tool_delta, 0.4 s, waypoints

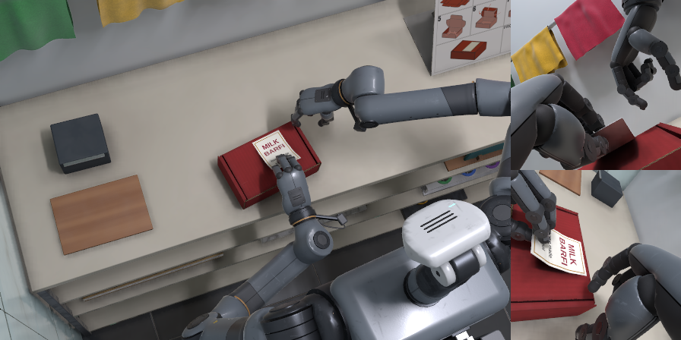R 241 1664 744, 0 100 0, -100 0 10, 25, tips 17 17 124, 26 75 124, 6 44 75, -13 40 67. L 181 1674 638, -25 56 79, 27 82 -50, 0, tips 17 -39 122, 24 -52 124, 6 -52 124, -13 -42 57. Base. Camera 1779, 6 94 34, 100 -6 0

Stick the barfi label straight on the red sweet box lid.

R536559509500500500501t500500500i500500500m500500499r500500500 L499520509500500500500t501493497i500505498m500503498r500500500 B500500500
